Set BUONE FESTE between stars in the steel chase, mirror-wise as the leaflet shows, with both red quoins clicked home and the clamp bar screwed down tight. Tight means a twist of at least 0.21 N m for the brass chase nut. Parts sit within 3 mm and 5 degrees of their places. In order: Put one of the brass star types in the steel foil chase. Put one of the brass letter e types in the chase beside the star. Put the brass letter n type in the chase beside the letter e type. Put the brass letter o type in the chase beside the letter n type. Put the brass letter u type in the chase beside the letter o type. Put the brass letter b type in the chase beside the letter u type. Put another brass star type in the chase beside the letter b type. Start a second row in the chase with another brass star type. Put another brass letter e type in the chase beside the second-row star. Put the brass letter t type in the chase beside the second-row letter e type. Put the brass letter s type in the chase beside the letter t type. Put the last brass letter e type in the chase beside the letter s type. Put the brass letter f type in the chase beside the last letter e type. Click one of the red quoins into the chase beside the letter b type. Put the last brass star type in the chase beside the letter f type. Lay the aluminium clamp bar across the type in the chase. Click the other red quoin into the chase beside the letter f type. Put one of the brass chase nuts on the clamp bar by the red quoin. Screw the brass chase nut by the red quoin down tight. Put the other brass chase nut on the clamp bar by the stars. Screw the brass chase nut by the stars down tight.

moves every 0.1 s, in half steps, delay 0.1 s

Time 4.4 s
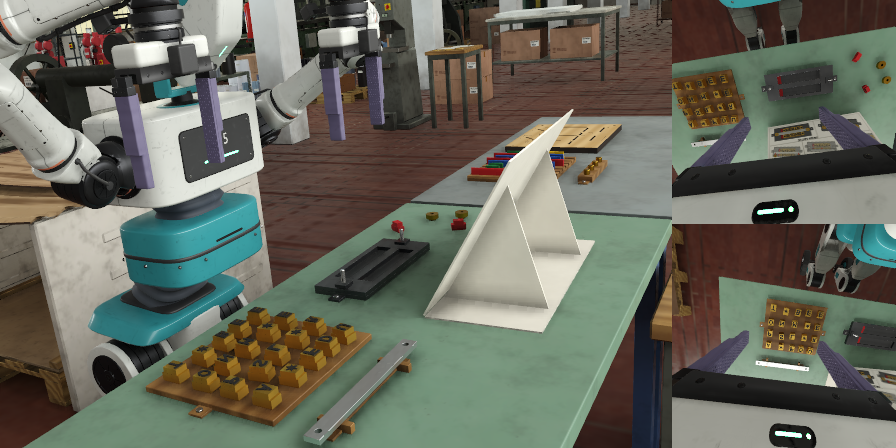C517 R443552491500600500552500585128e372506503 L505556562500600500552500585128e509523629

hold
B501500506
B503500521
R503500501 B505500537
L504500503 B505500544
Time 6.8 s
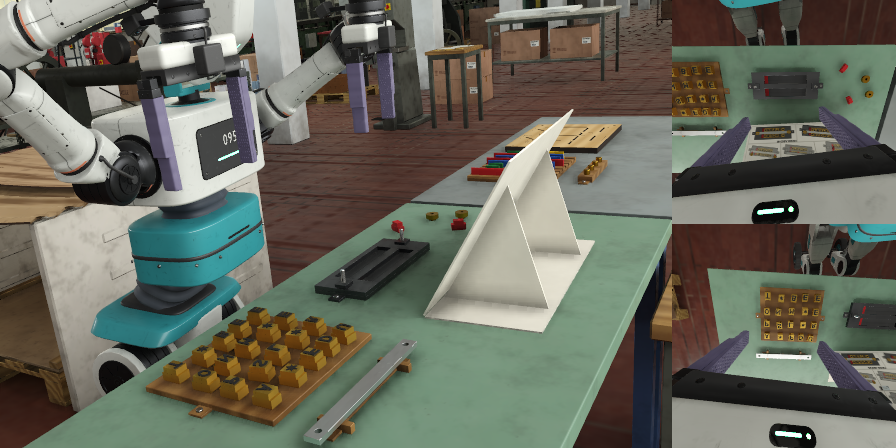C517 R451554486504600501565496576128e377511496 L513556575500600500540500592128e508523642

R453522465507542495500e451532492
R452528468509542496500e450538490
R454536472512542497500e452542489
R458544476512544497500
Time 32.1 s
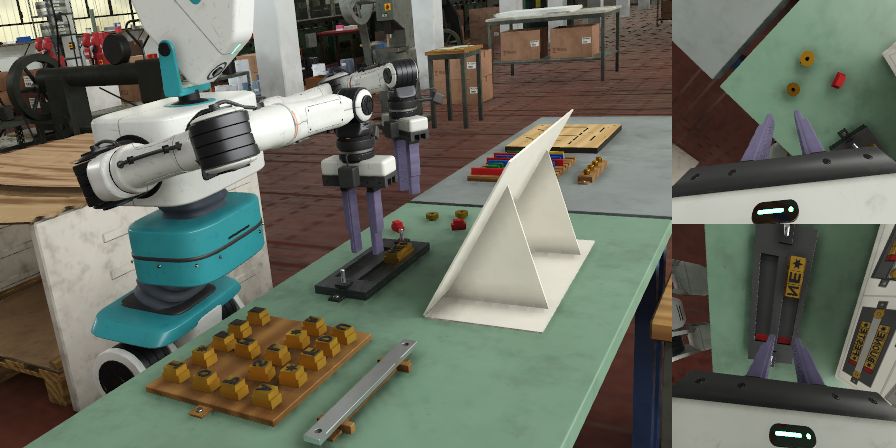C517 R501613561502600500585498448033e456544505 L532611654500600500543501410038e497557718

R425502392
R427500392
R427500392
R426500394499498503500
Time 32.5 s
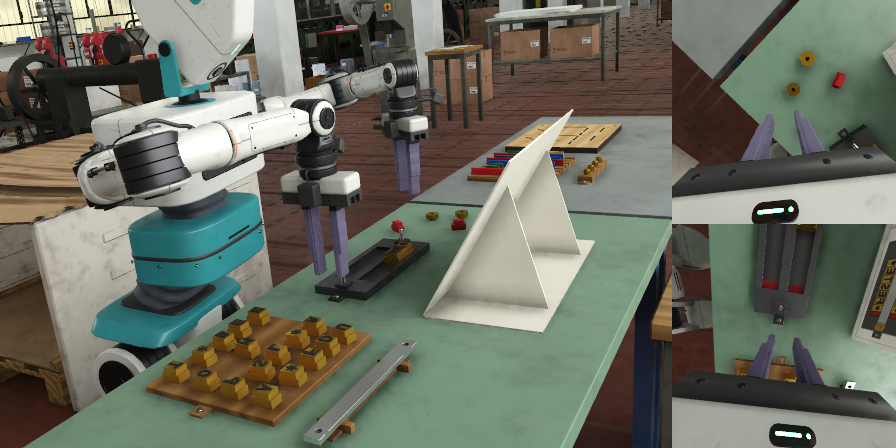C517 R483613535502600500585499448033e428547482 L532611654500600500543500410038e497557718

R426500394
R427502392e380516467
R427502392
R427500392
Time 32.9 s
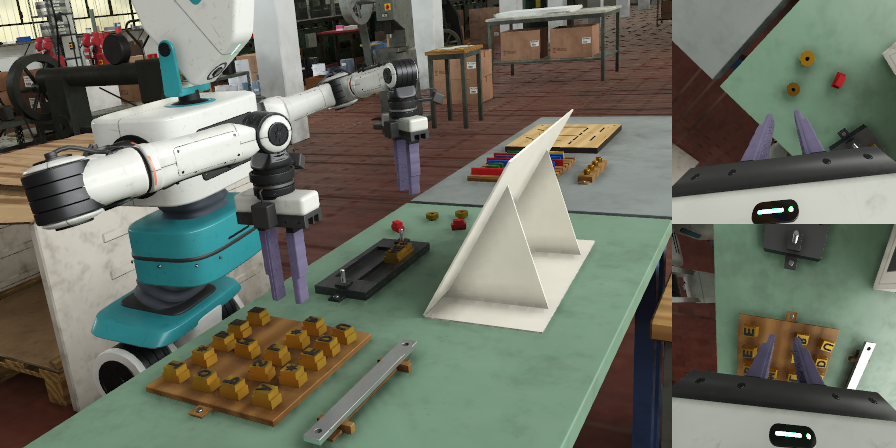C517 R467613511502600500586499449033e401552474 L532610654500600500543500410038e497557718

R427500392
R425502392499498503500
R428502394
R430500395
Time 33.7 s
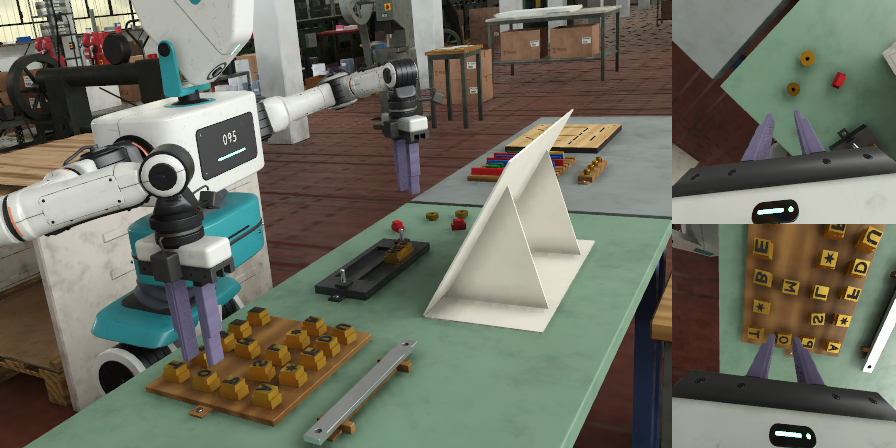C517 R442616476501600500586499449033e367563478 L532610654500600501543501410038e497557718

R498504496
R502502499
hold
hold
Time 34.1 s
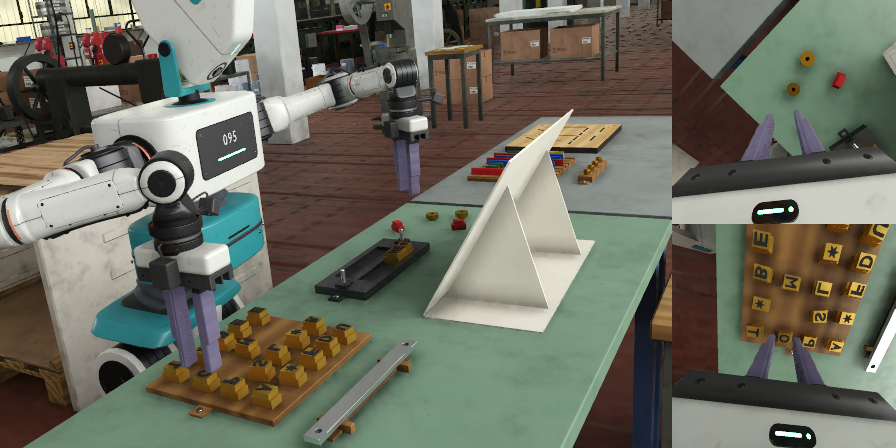C517 R442617476501600500586499449033e367563478 L532611654500600501543501410038e497557718

hold
R500518500501498502500
R500534500501496502482
R500526500
hold
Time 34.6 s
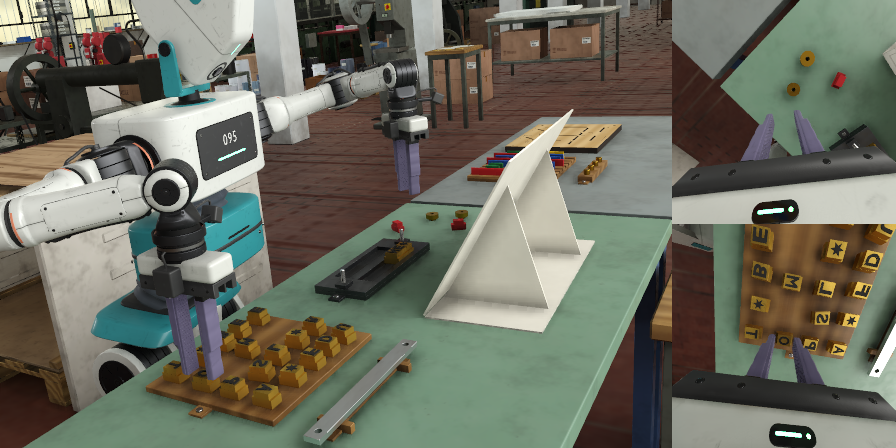C517 R442622476500600500587500451033e368563478 L532611654500600501543501410038e497557718

hold
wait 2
R500496500
R500470500
R505446507
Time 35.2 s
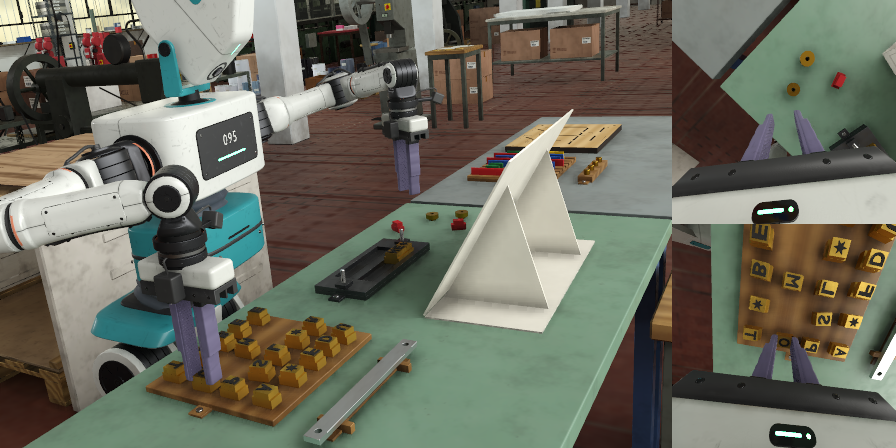C517 R442622476500600500587500451024e367563478 L532610654500600501543501410038e497557718

R526444537
R548456569
R564476592e577466483
R571492603e589462485
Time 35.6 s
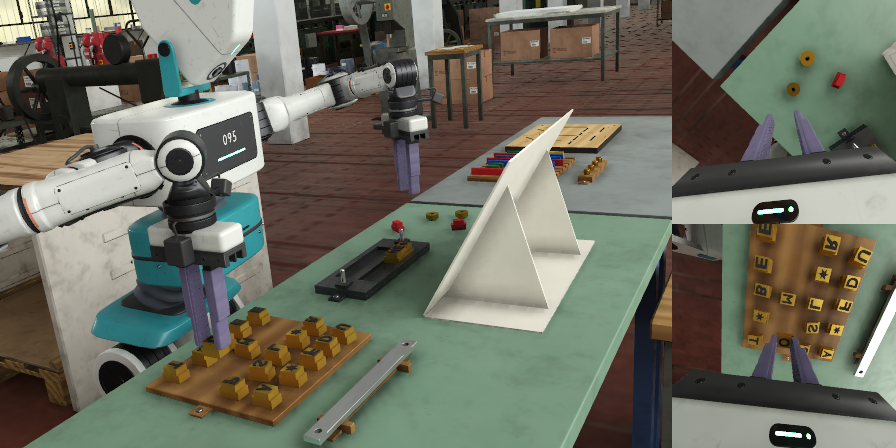C517 R447611483500600500587500451024e375560476 L532610654500600501543501410038e497557718

R571498605
R572500606502502499500
R575500608
R575500608
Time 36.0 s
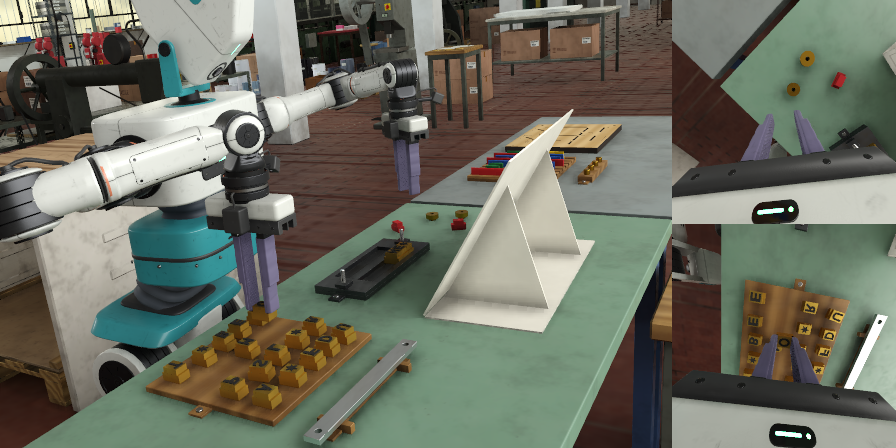C517 R465610509499600499587500450024e404551474 L532610654500600501543501410038e497557718

R574500606501502497500e614472529
R574500606e612472540
R575500608e612480551
R573500608e608486561
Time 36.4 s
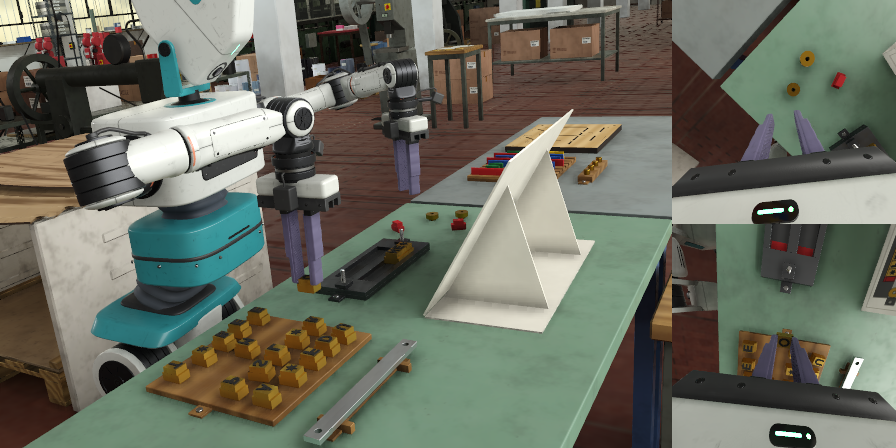C517 R482610532499600499586500449024e431545484 L532610654500600501543501410038e497557718

R575500608e601488571
R575500608503502497500e593490578
R575500608e585494586
R574502606e577498592
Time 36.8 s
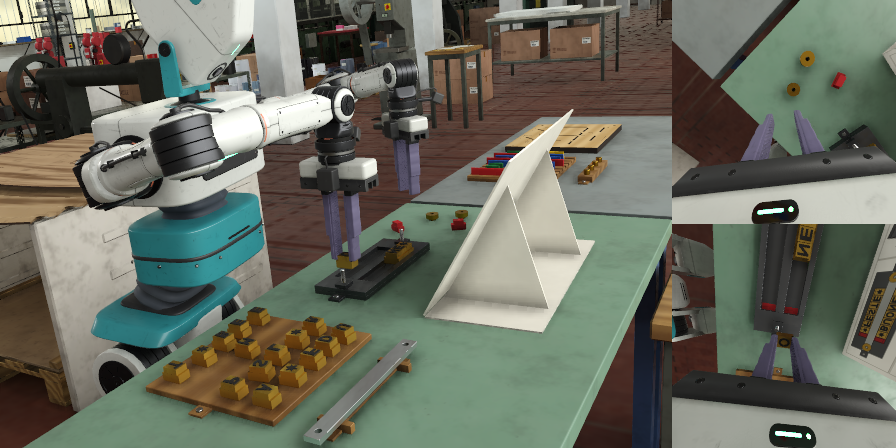C517 R496610553499600499586500449024e448543496 L532610654500600501543501410038e497557718

R571514598
R561526585501502497500
R538538551
R516544517
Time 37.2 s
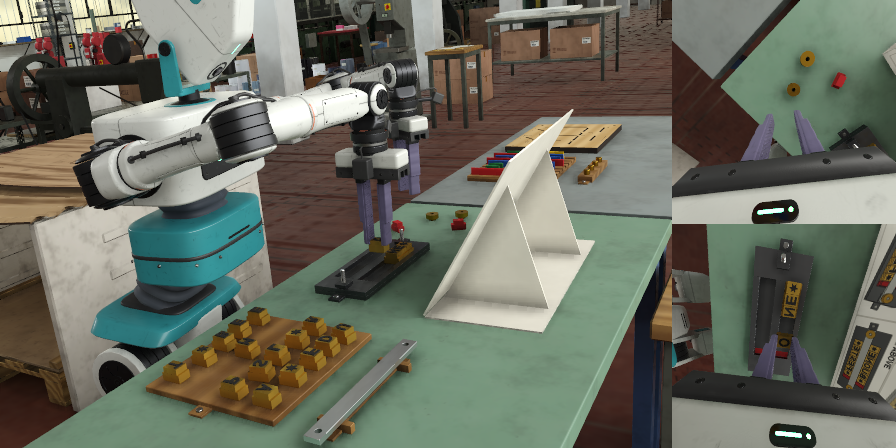C517 R511614576499600499585500448024e465545519 L532611654500600501543501410038e497557718

R504530500
R501512497
R502502499
hold
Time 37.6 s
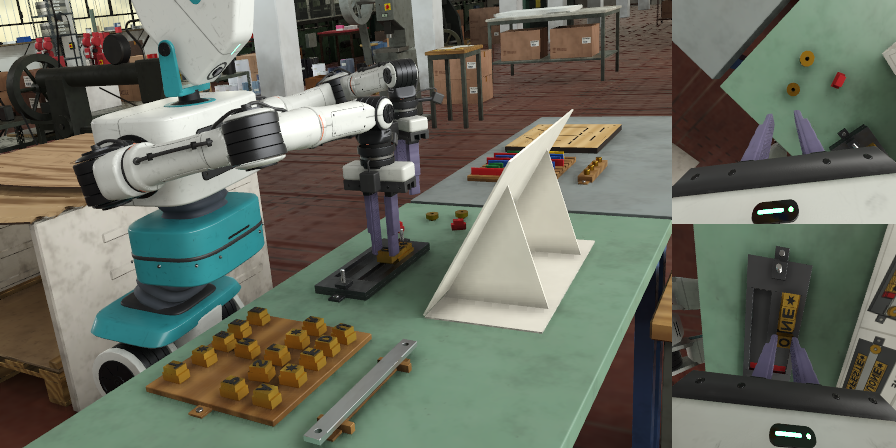C517 R512619576500600500585500448024e465547518 L532610653500600501543501410038e497557718

hold
hold
R502502504
R502506506500498500500
R502512506
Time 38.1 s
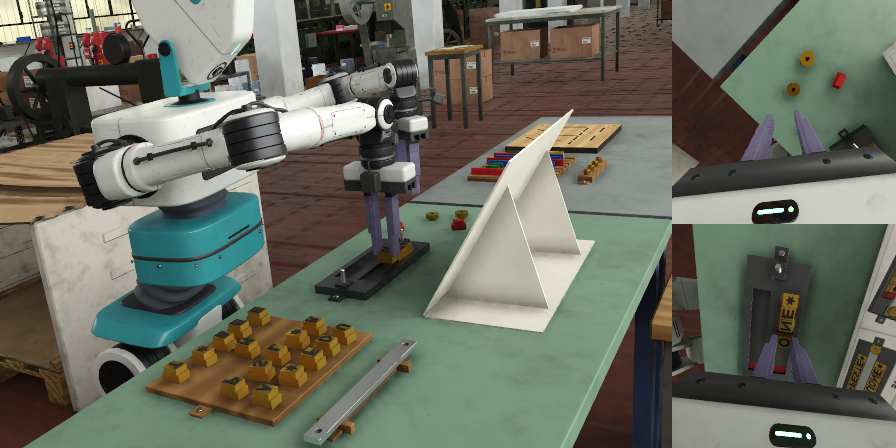C517 R513620577500600500585500448024e465548519 L532610654500600501543501410038e497557718

R502518506
hold
R501504502
hold
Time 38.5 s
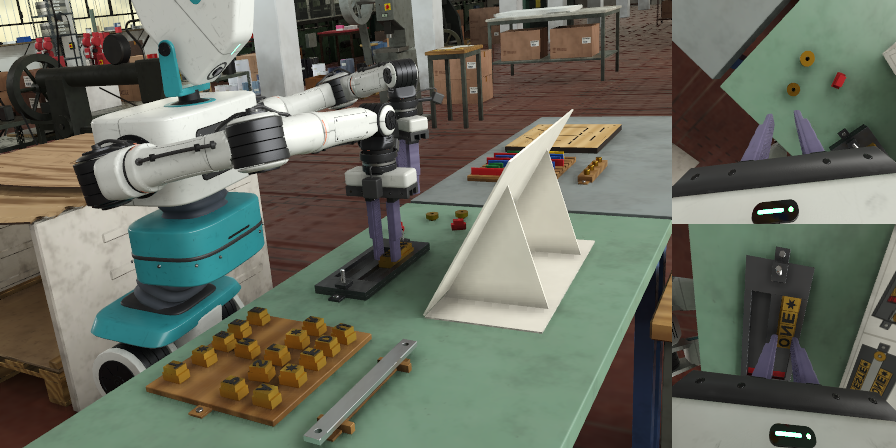C517 R513622578500600500586500448024e466549520 L532610654500600501543501410038e497557718

hold
R500502500500500500515
R500502500500500500509
hold
hold
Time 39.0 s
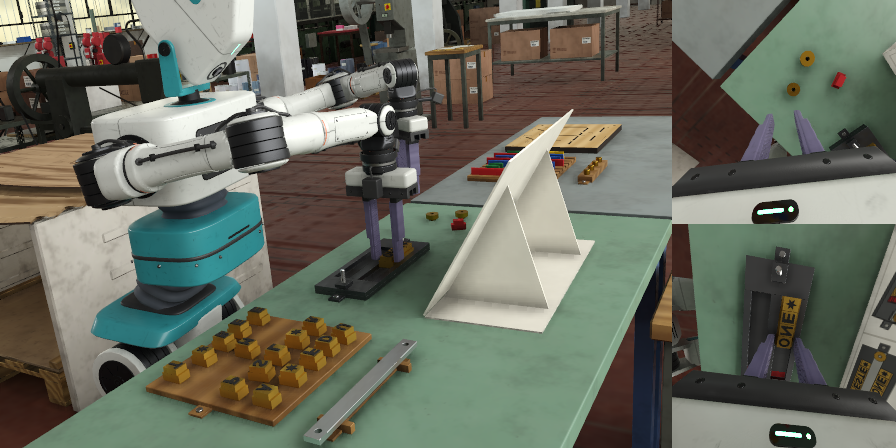C517 R513623578500600500586500448033e466549520 L532611654500600501543501410038e497557718

hold
hold
R502486499
R501462497
R492452475500502500500
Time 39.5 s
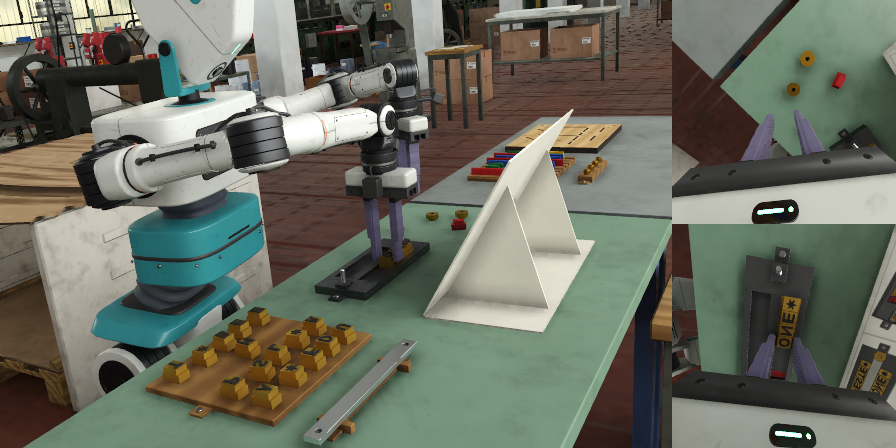C517 R513621578500600500586500448033e466549520 L532611654500600501543501410038e497557718

R480460435500504500500
R473476403500506500500
R468490390500506500500
R466498386501506502500
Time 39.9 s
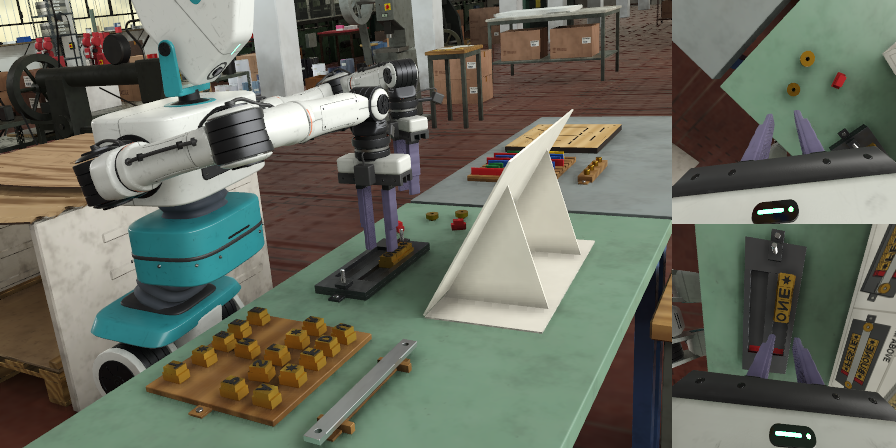C517 R509613565501600500584499446033e459545509 L532610654500600501543501410038e497557718

R466500386501508502500
R466502386498508501500e429500434
R466500386498506501500
R466500386499506503500
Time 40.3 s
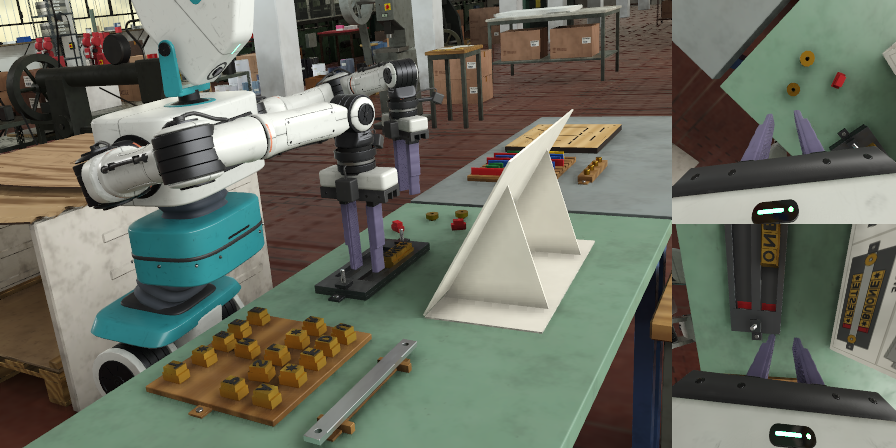C517 R502613540501600500581499442033e443546492 L532611654500600500543501410038e497557718

R468500386499508503500
R467500388498508501500
R469500394498506501500
R474508416498506501500
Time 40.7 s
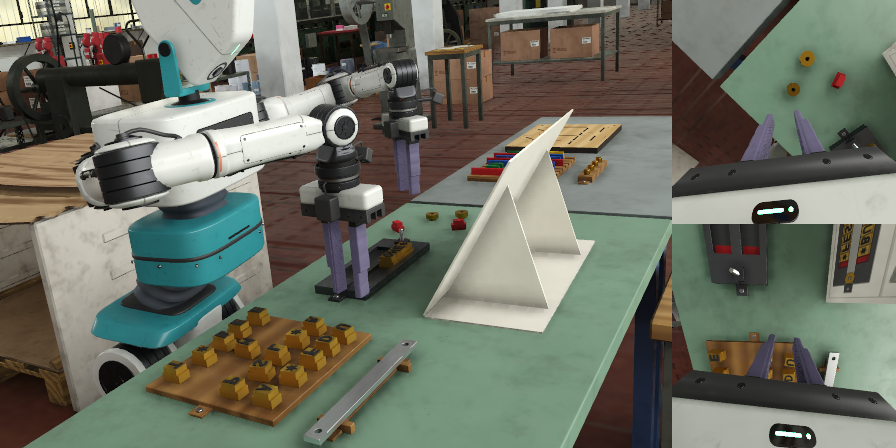C517 R493613512501600500578499437033e423549479 L532610654500600500543500410038e497557718

R486522452
R496526480
R498514494
R500504500500500500500
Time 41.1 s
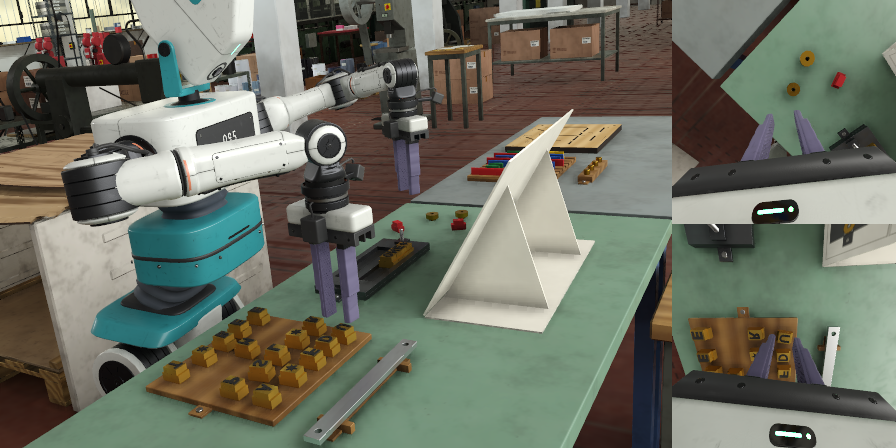C517 R490616502501600500576500435033e419552477 L532610654500600501543501410038e497557718

hold
hold
hold
R500518500e503498501
R500534500501500502482
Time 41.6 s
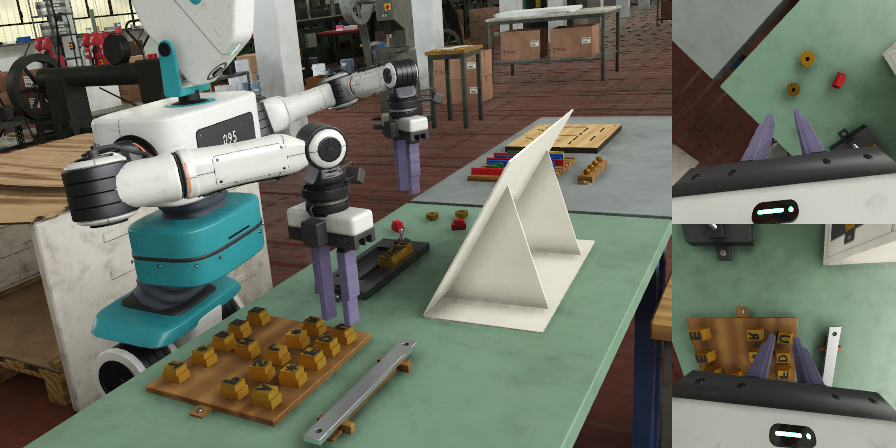C517 R490617502501600500576500435033e419552477 L532610654500600501543501410038e497557718

R500524500
R500508500
hold
R500500500
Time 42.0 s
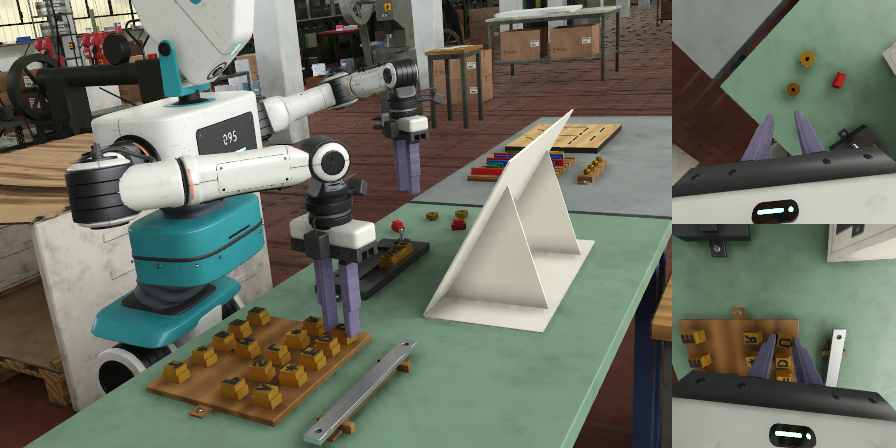C517 R490622502500600500576500435025e420552477 L532611654500600501543501410038e497557718

hold
R500496500
R500474500
R502450506
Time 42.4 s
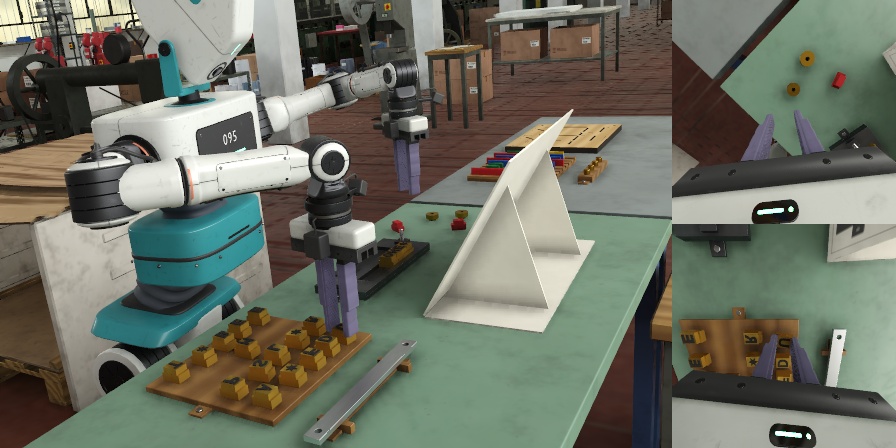C517 R490622502500600500576501435024e420552477 L532611654500600501543501410038e497557718

R510444535
R518452570500496500500
R526472595498492501500
R530490609500492500500
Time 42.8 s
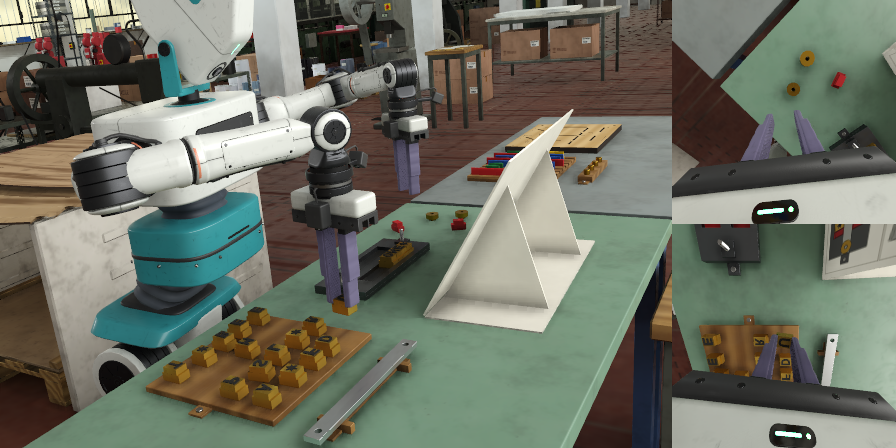C517 R492611510500600500577500436024e424548480 L532610654500600501543501410038e497557718

R530500615500494500500e570484543
R530500615501494497500e571482551
R530498615501492497500e569486556
R530500613502492499500e569490562
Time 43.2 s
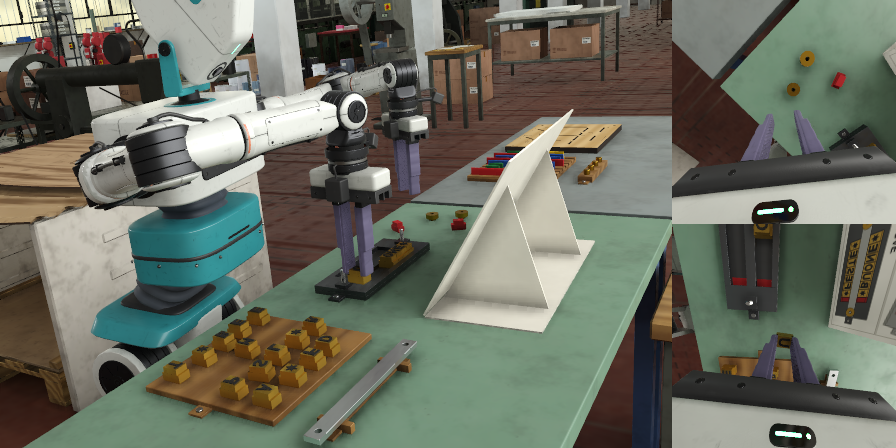C517 R500610538500600499581500441024e444544493 L532611654500600501543501410038e497557718

R530500613502492499500
R530502613502492499500
R528514603502494499500
R523528586501496497500
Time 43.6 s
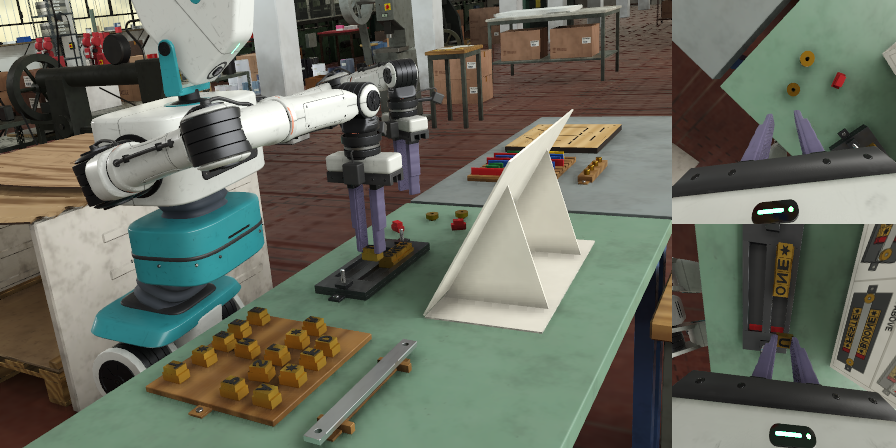C517 R507610563500600500584500446024e459543509 L532611654500600501543501410038e497556718

R514538548501496497500
R504540516
R502526499
R499510498
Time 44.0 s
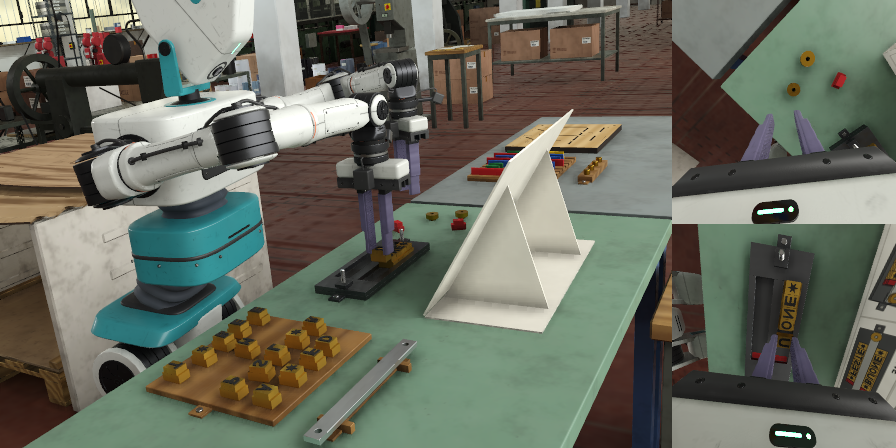C517 R509618572500600500585500448024e462546514 L532611654500600501543501410038e497556718

hold
hold
R501500497
hold
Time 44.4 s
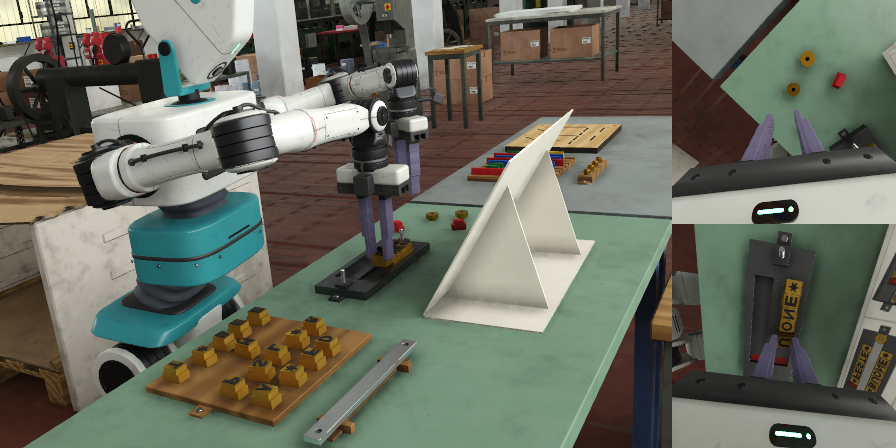C517 R509619572501600500585500448024e462547513 L532610654500600501543501410038e497556718

R500500500
hold
R501500502
R502502506
R505510507
R505518507
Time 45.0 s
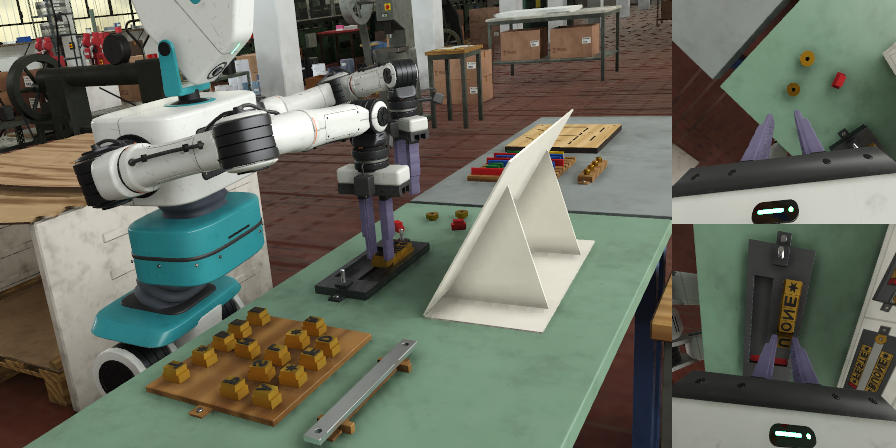C517 R510619573501600500585500448024e463547514 L532610654500600501543501410038e497556718

R502516504
hold
hold
R499502503500500500514
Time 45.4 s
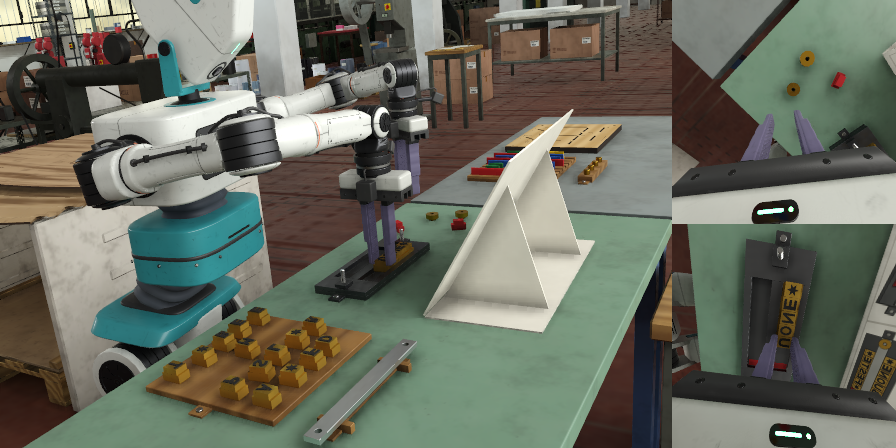C517 R510622573501600500585499448024e463549515 L532610654500600501543501410038e497556718

R501502502500500500509
hold
hold
hold
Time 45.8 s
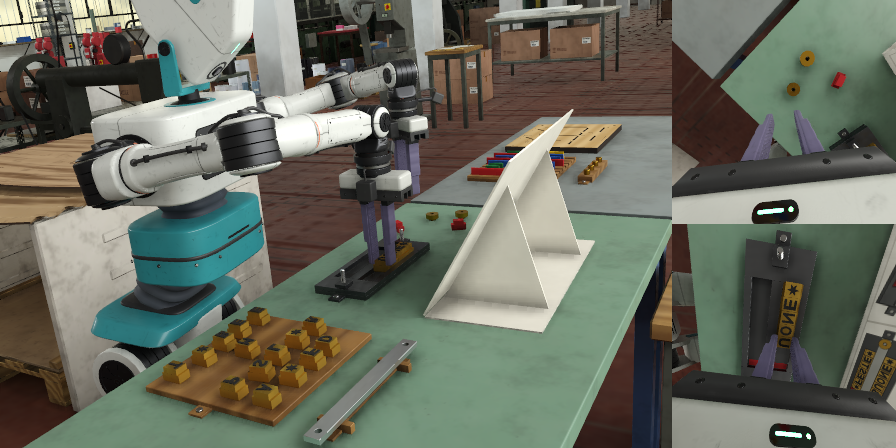C517 R510622573501600500585499448032e464549515 L532610654500600501543501410038e497556718

hold
R497496499
R497474497
R492452492
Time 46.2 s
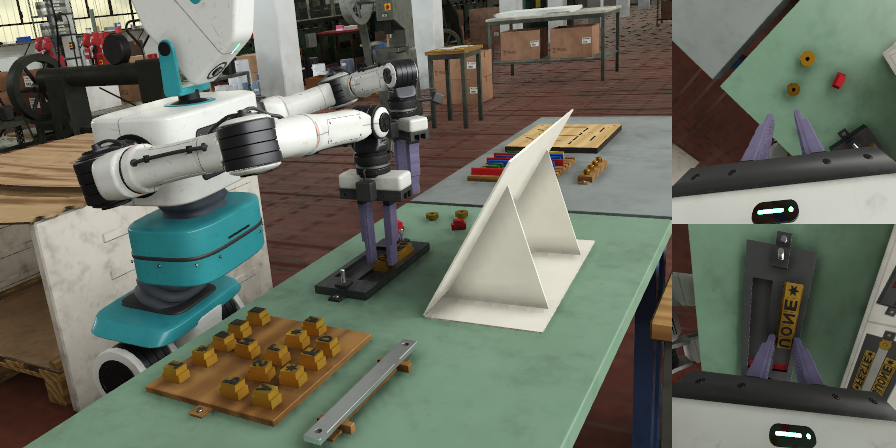C517 R510622573501600500585500448033e463549515 L532611654500600501543501410038e497556718

R468454465500502500500
R438470435
R423484417
R417494413501502502500e421492414
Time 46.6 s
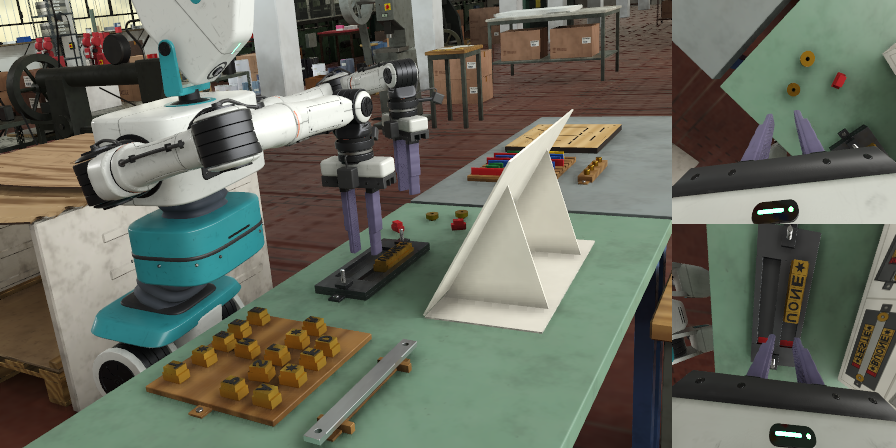C517 R498613561501600500585499447033e453544501 L532610653500600501543501410038e497556718

R414500412
R413500410499502503500
R413502410
R416502411499502503500
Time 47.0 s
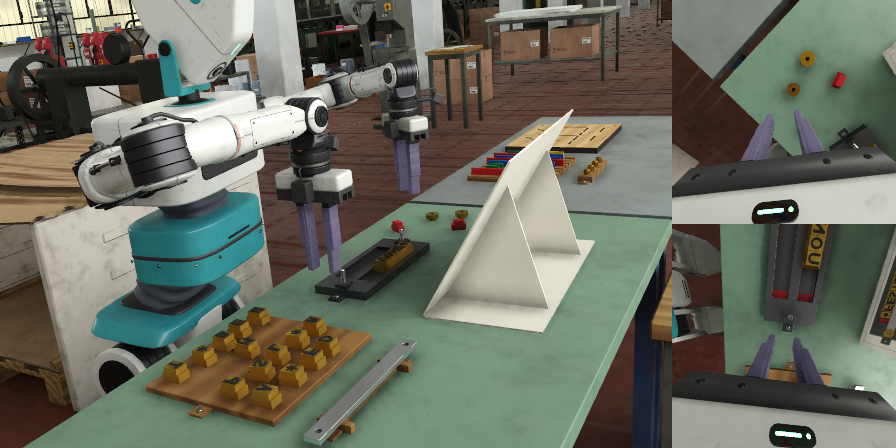C517 R482613544501600500584499446033e437544487 L532611654500600500543500410038e497557718

R416500411
R416500411499502503500e372520458
R413500410e367522473
R414500412499502503500
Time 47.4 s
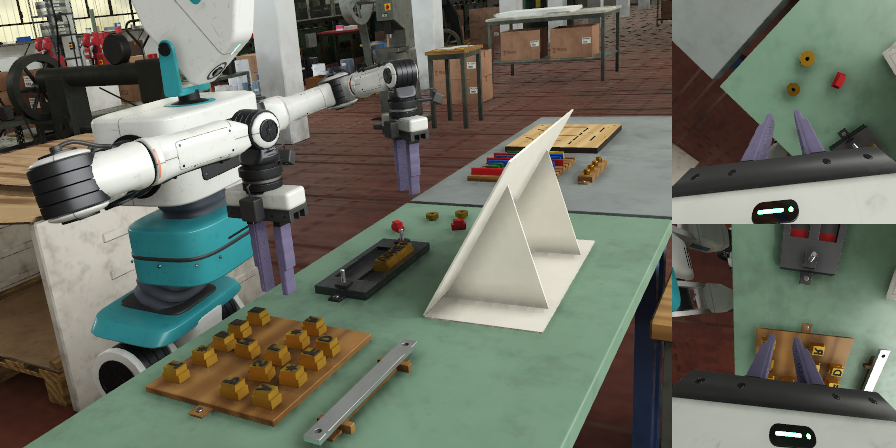C517 R463613525501600501583499445033e410549476 L532611654500600500543500410038e497557718

R417500415
R424502421
R449516445
R475528471
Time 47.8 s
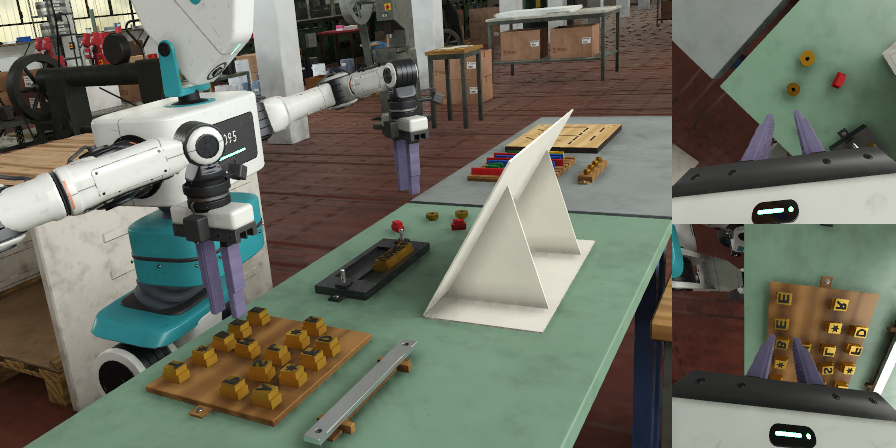C517 R445614507501600501583499444033e377559475 L531610654500600500543500410038e497557718

R491522489
R497508497498502501500
hold
hold
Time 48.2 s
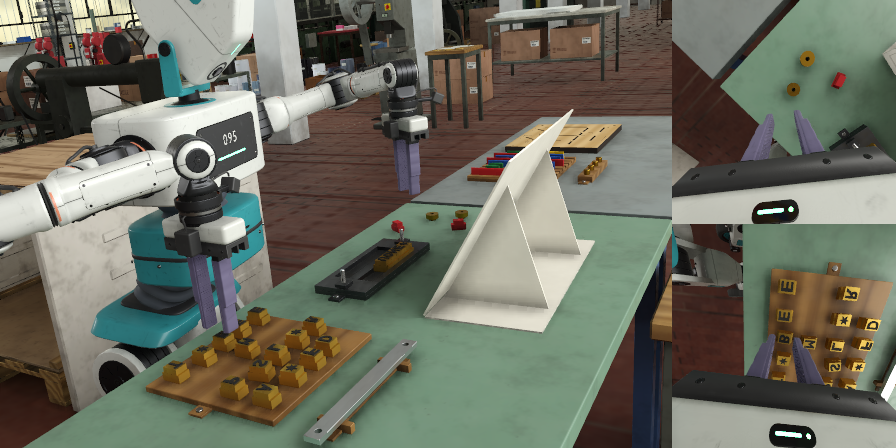C517 R443617506501600500582499443033e375560476 L532610654500600501543501410038e497557718

hold
R499520498501502502500
R499536498501504502482
R499526498
hold
